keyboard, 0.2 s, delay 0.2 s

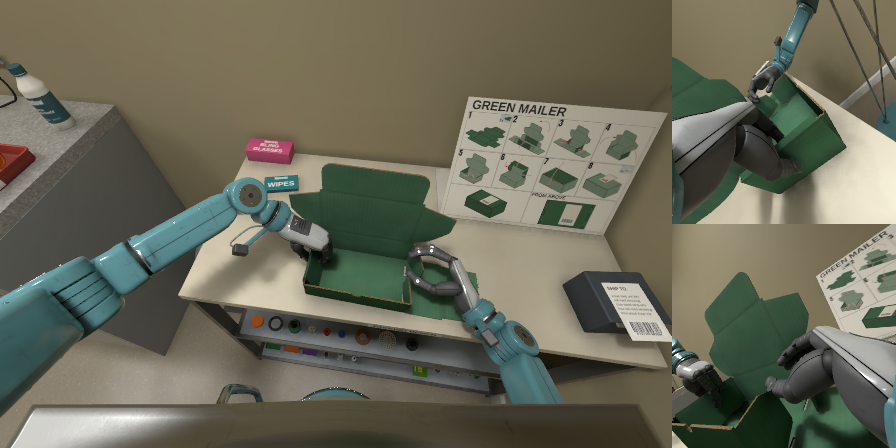R 165 548 277, -93 18 32, 25 -31 92, 27, tips 22 32 122, 21 72 125, 6 75 125. L -40 571 310, 15 99 -1, -98 15 15, 11, tips 14 -24 125, 18 -51 121, 7 -48 64. Base. Head 0 54. Camera 624, 0 81 58, 100 0 0

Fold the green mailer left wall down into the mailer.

R> z9 L> d1 f4 s1 j4 x11 thumb 0 2 1
